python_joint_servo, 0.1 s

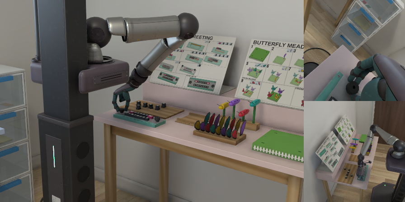R joints 38 86 51 109 123 -24 116, 383 160 34, 0 1 -100, -19 98 0, 18, tips 2 30 123, 24 61 124, 6 64 125, -10 42 57, -22 42 51. Torso joints 777. Base. Camera -999 -1054 589, 77 58 -27, 60 -80 2
arm.servo_j([0.662, 1.506, 0.897, 1.895, 2.148, -0.427, 2.033])
arm.gripper.move(0.018)
arm.move_thumb(0.002, 0.030, 0.123)
arm.move_index(0.024, 0.061, 0.124)
arm.move_middle(0.006, 0.064, 0.125)
arm.move_ring(-0.010, 0.042, 0.057)
arm.move_little(-0.022, 0.042, 0.051)
torso.move(0.777)
base.move(0.000, 0.000, 0.000)

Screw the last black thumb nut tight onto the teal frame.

arm.servo_j([0.659, 1.501, 0.894, 1.897, 2.146, -0.422, 2.039])
arm.gripper.move(0.031)
arm.move_thumb(0.011, 0.022, 0.124)
arm.move_index(0.024, 0.070, 0.124)
arm.move_middle(0.005, 0.071, 0.125)
arm.move_ring(-0.010, 0.040, 0.060)
arm.move_little(-0.021, 0.040, 0.054)
